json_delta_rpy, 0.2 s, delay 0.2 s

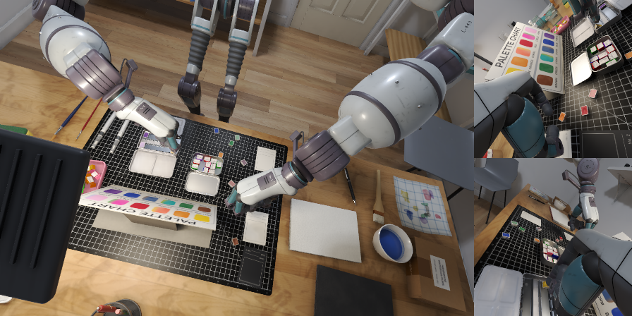R 624 8 44, 5 20 -98, 25 95 20, 0, tips 29 55 100, 26 60 154, 8 54 93. L 750 274 48, 21 8 -97, -43 90 -2, 9, tips 24 -37 133, 26 -79 136, 9 -54 92. Base. Camera 948 178 654, -49 5 -87, -21 96 17

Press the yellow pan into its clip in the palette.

{"left": {"position": {"x": 28.6, "y": -13.7, "z": 4.4}, "rotation": {"roll": -1.3, "pitch": 1.3, "yaw": 3.2}, "grip": 0.07}}
